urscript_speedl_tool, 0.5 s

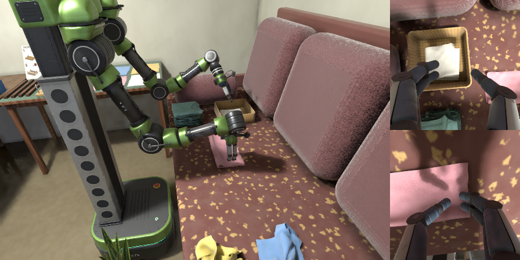R 129 711 853, 0 100 -3, 9 -3 -100, 16, tips 0 -17 145, 12 16 147, -12 17 146. L 171 582 1230, 44 90 4, -2 5 -100, 60, tips 0 39 145, 12 -38 146, -12 -38 146. Base. Camera 1454, -3 55 84, 100 5 0

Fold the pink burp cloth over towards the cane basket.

speedl(in_tool([0.001, -0.003, 0.037, 0.00, 0.00, 0.00]), a=5) # right
rq_move(215) # right
set_thumb([0.000, 0.000, 0.000]) # right
set_index([0.000, 0.000, 0.000]) # right
set_middle([0.000, 0.000, 0.000]) # right
speedl(in_tool([0.020, -0.078, -0.001, 0.04, 0.08, -0.23]), a=5) # left
rq_move(133) # left
set_thumb([0.000, 0.000, 0.000]) # left
set_index([0.000, 0.000, 0.000]) # left
set_middle([0.000, 0.000, 0.000]) # left
set_base([0.000, 0.000, 0.000])
